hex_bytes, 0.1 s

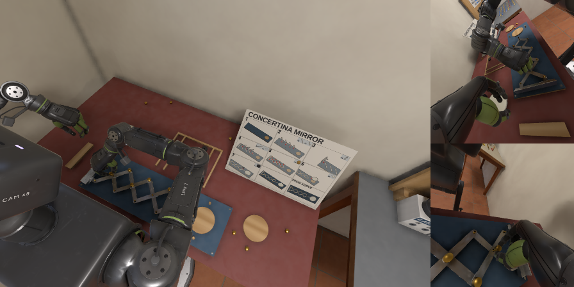R -392 784 350, -3 100 -1, -87 -4 -50, 3, tips 15 32 124, 16 58 126, 7 44 67, -10 41 60, -22 40 54. L -512 679 469, 1 100 0, -100 1 7, 22, tips 15 -29 124, 24 -65 125, 6 -66 125, -10 -40 66, -22 -39 60. Base. Camera 838, 5 84 54, 100 -6 0

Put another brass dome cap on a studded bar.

7FD7FE821800800800FFF800800800800800800800800800800800800800800800800800800800800800C66800800800800800800800800800800800800800800800800800800
